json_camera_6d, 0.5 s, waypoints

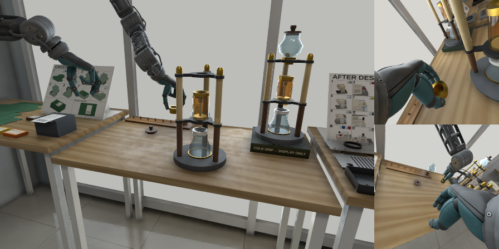R -357 -114 808, 0 95 32, 85 -17 51, 33, tips 15 23 124, 23 71 126, 6 71 126, -10 40 66. L -55 -81 995, 2 95 32, -87 17 -45, 47, tips 15 -15 124, 24 -76 125, 6 -76 125, -10 -41 57. Base. Camera 1146, 1 -95 -32
{"right": {"position": [-0.357, -0.114, 0.808], "rotation": [-0.532, -0.269, 0.803, 0.847, -0.167, 0.505], "gripper": 0.033, "thumb": [0.015, 0.023, 0.124], "index": [0.023, 0.071, 0.126], "middle": [0.006, 0.071, 0.126], "ring": [-0.010, 0.040, 0.066]}, "left": {"position": [-0.055, -0.081, 0.995], "rotation": [0.486, 0.275, -0.830, -0.874, 0.171, -0.455], "gripper": 0.047, "thumb": [0.015, -0.015, 0.124], "index": [0.024, -0.076, 0.125], "middle": [0.006, -0.076, 0.125], "ring": [-0.010, -0.041, 0.057]}, "base": [0.000, 0.000, 0.000]}

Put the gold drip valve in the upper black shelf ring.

{"right": {"position": [-0.357, -0.114, 0.808], "rotation": [-0.532, -0.269, 0.803, 0.847, -0.167, 0.505], "gripper": 0.033, "thumb": [0.015, 0.022, 0.125], "index": [0.023, 0.071, 0.126], "middle": [0.006, 0.071, 0.126], "ring": [-0.010, 0.041, 0.065]}, "left": {"position": [-0.044, -0.186, 0.893], "rotation": [0.251, 0.303, -0.919, -0.968, 0.098, -0.232], "gripper": 0.032, "thumb": [0.016, -0.036, 0.120], "index": [0.023, -0.065, 0.123], "middle": [0.006, -0.066, 0.122], "ring": [-0.010, -0.042, 0.056]}, "base": [0.000, 0.000, 0.000]}
